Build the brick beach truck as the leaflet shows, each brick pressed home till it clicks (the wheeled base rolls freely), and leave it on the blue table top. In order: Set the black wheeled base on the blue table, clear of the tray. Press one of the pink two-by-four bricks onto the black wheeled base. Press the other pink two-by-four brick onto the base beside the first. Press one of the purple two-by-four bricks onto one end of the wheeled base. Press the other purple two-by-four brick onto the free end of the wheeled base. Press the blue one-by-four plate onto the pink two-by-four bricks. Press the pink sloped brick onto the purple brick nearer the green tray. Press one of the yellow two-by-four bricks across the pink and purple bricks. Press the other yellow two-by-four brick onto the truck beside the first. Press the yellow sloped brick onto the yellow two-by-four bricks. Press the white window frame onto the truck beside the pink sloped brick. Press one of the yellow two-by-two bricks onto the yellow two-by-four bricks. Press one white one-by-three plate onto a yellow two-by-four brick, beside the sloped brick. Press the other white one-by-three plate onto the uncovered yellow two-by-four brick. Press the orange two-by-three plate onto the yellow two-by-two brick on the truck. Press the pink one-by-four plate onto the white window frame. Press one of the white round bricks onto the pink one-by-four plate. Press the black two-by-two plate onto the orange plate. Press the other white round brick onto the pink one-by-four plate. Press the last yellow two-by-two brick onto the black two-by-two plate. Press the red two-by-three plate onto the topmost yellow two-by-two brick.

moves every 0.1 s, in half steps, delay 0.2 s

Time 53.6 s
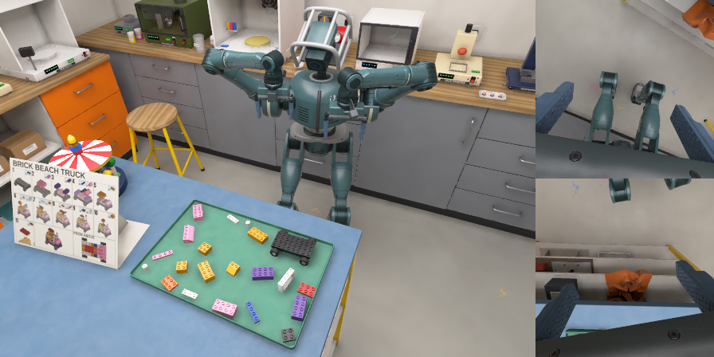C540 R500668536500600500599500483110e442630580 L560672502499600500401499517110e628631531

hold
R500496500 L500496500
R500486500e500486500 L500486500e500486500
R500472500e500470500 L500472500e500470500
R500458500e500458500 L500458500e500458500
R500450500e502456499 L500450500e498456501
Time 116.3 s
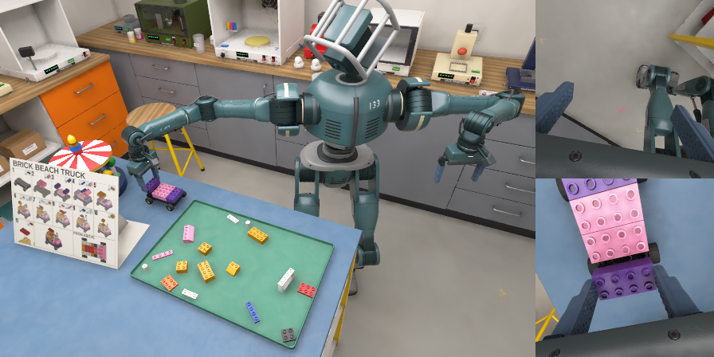C540 R381711491501600498459499409062e436660542 L647692463500600500400500499110e699653514

R504506498
R510510497
R510508497
R507506498
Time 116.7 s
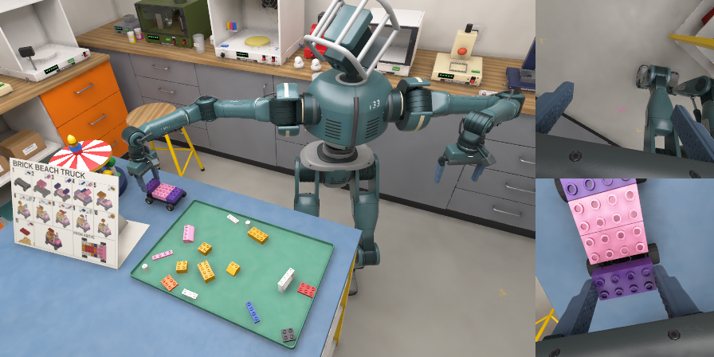C540 R381712491501600498459499409062e436660542 L647692463500600500400500499110e699653514

R502506497
R501508498
R500510500
R500510500
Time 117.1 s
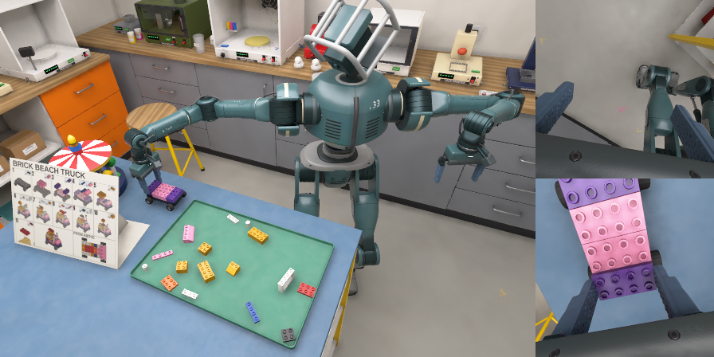C540 R383713491501600498459499409062e436660543 L647692463500600500400500499110e699653514

R499514502
R499516502
R499520502
R499524502e500512497
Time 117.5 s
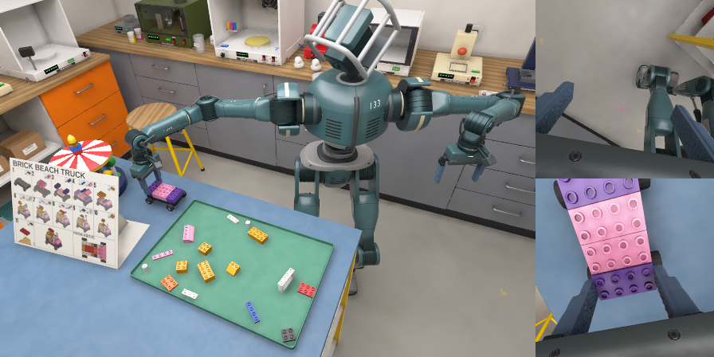C540 R383713490501600498459499409062e436660542 L647692463500600500400500499110e699652514

R499526502
R496526502
hold
hold
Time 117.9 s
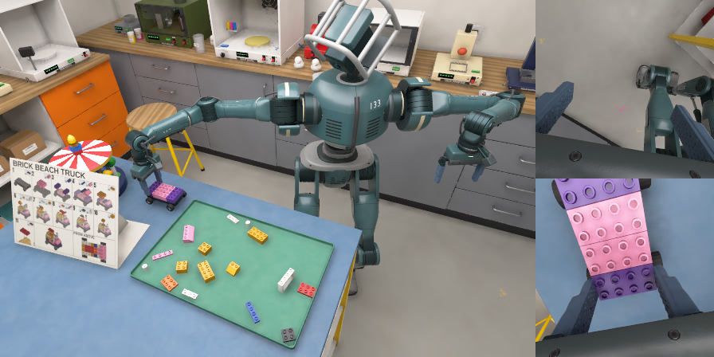C540 R383714490501600498459499409062e436661542 L647692463500600500400500499110e699652514

hold
hold
R499516502
R499508502
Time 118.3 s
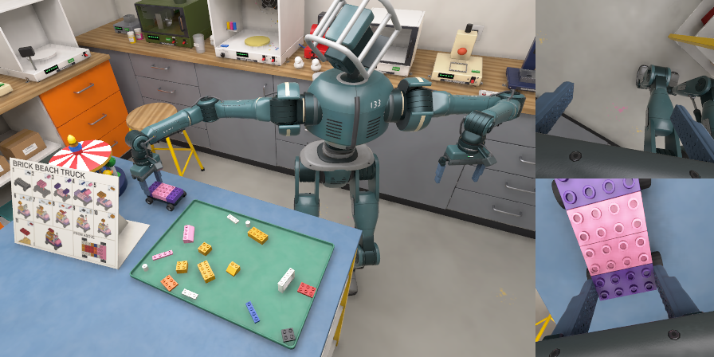C540 R383714490501600498459499409062e436661542 L647692463500600500400500499110e699653514

R499504502
R500502500500500500510
hold
hold
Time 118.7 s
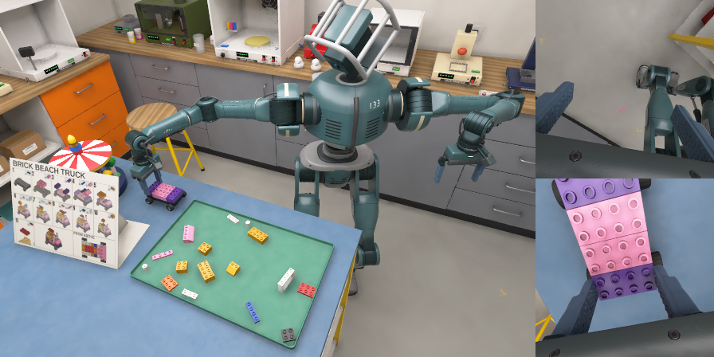C540 R383714491501600498459499409062e437661542 L647692463500600500400500499110e699653514

hold
R500496500
R500482500
R504466495500500500505
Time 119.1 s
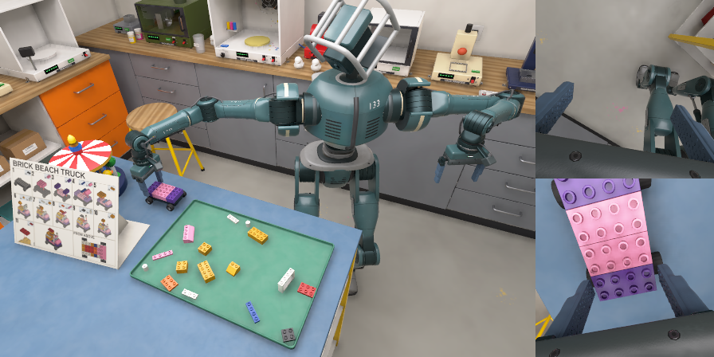C540 R383714491501600498459499409072e437661543 L647692463500600500400500499110e699653514

R521462473500498500500
R539468450500496500500e494498488
R556480429500490500500e492500481
R564494418500486500500e488496473
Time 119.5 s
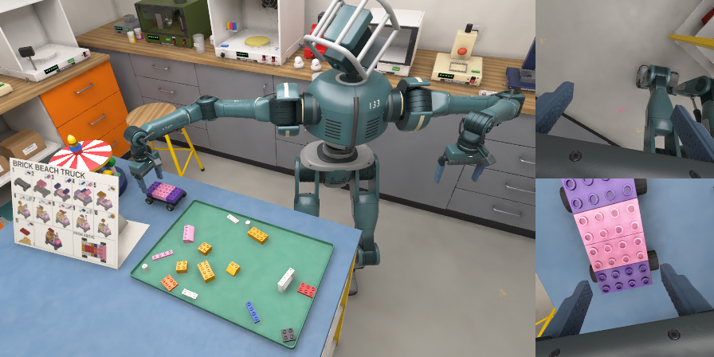C540 R384708489501600498459499409077e436660542 L647692463500600500400500499110e699652514

R571502413501482498500e488496467
R571504413500480500500
R568502413500480500500
R569502415500480500500
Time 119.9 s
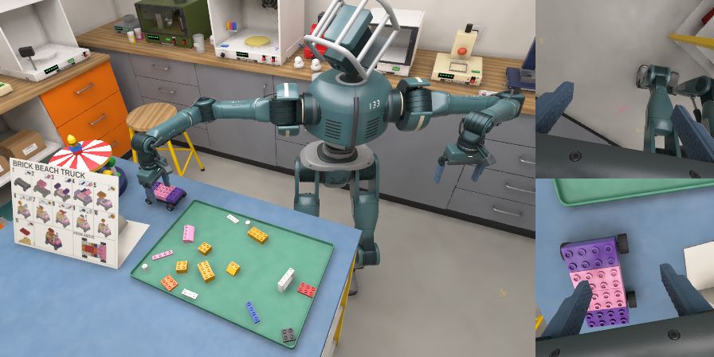C540 R397706472501600499468499405077e434659537 L647692463500600500400500499110e699653514

R569504415498480499500
R571504413498480499500
R568502413500480500500
R568502413500480500500
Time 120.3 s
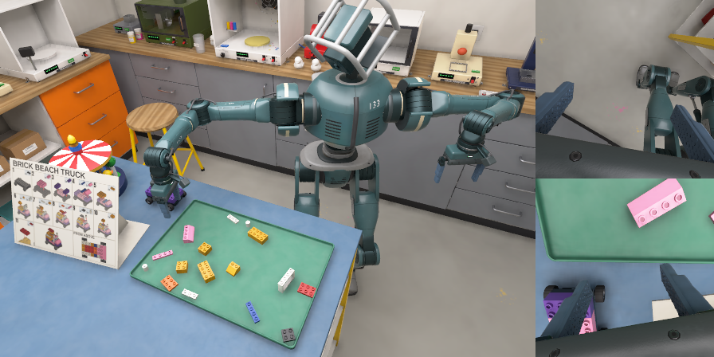C540 R412706454500600499483499402077e431655527 L647692463500600500400500499110e699653514

R571502413498480499500
R569504415498480499500
R568502416500480500500
R568502416500480500500e515472410
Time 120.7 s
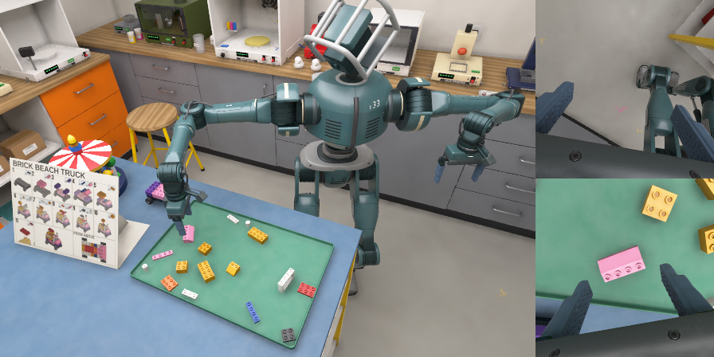C540 R427707436501600499497499400077e429649511 L647692463500600500400500499110e699653514

R568502413500480500500e522468408
R569502412500480500500
R568502413499480502500
R571502413497480500500
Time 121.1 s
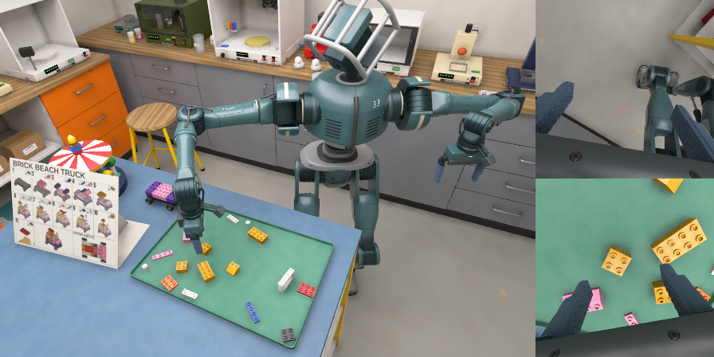C540 R441707418501600500512500401077e432643492 L647692463500600500400500499110e699652514

R569504415498480499500
R569502415500480500500
R569502415500478500500
R569502415500480500500
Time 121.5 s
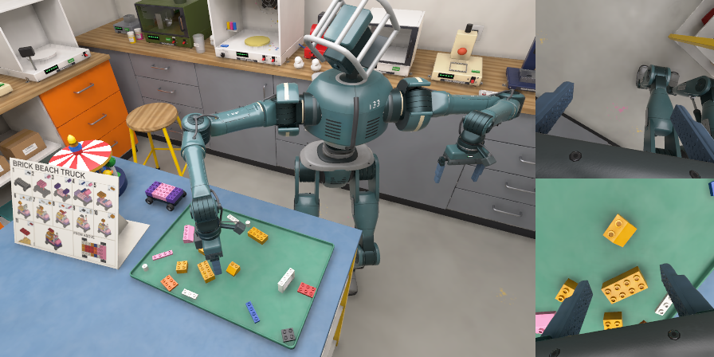C540 R456708400501600500526499403077e441641472 L647692463500600500400500499110e699653514

R569504415499482502500
R568506416499486502500
R560516423497490500500
R548524439
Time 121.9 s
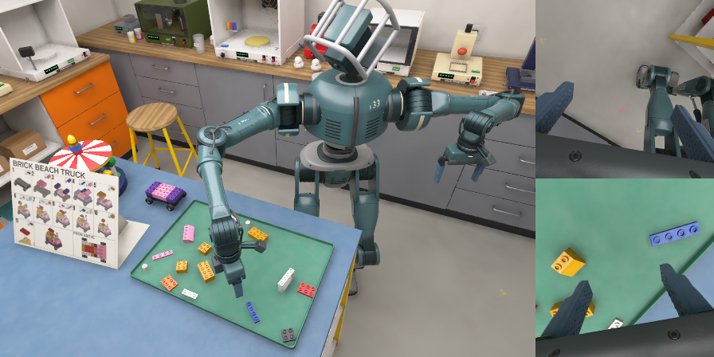C540 R470708382500600500540500408077e456642454 L647692463500600500400500499110e699652514

R527518465500498500500
R507506488
R498500499
hold
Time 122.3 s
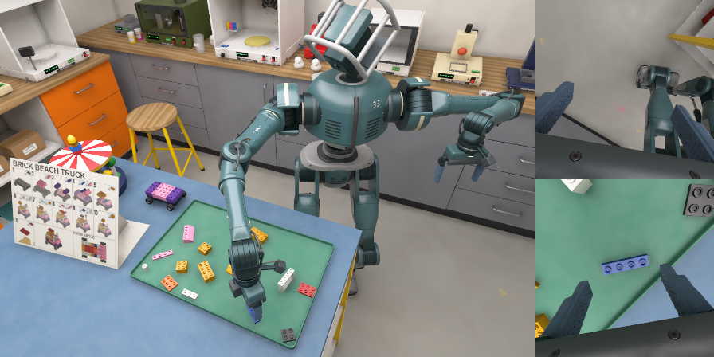C540 R481712369500600500544500410077e473647442 L647692463500600500400500499110e699652514

hold
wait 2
R497500500
hold
hold
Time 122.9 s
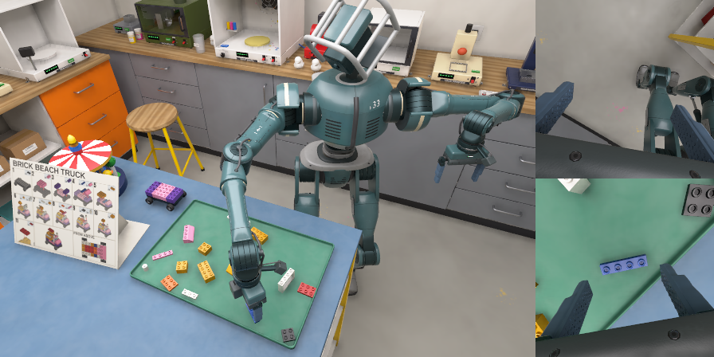C540 R481712369500600500544500410077e472647443 L647692463500600500400500499110e699653514

hold
R502518501
R502538501500500497500
R502548501
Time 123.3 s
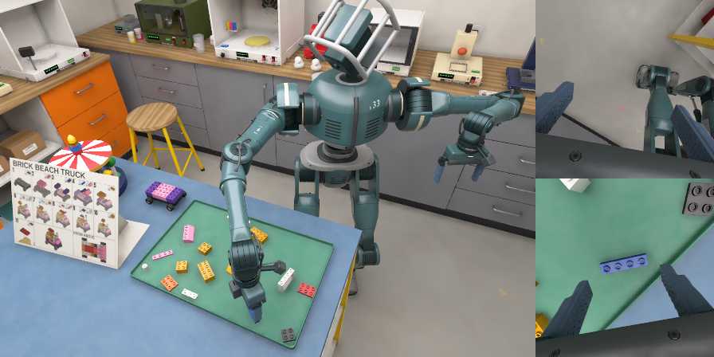C540 R481712369500600500544500410077e472647443 L647692463500600500400500499110e699653514

R500544503
R502532501
R500516500
R498506499
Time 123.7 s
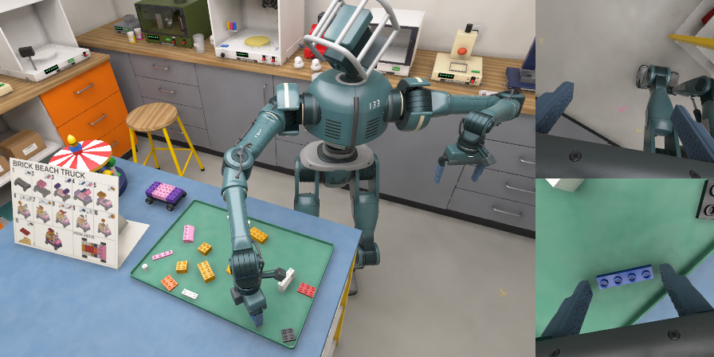C540 R481722369501600500544499410077e473652442 L647692463500600500400500499110e699653514

hold
R500500500
R502500501500500500474
R500500500
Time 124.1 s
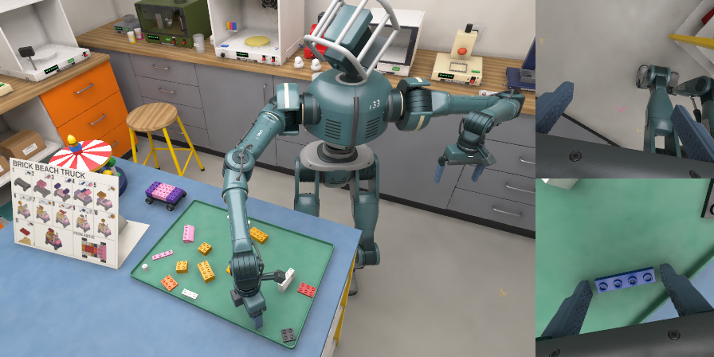C540 R481723369501600500544499410077e473652442 L647692463500600500400500499110e699653514

hold
hold
hold
hold
